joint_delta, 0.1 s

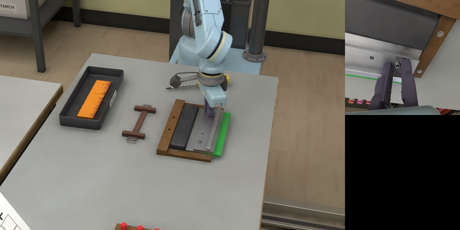R joints 6 27 25 107 -30 57 -106, 520 101 32, 0 0 -100, -89 -45 0, 15. Torso joints 412. Camera 1795 258 903, -80 -16 -57, -21 98 3

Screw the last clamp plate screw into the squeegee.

R549513565498455510257500
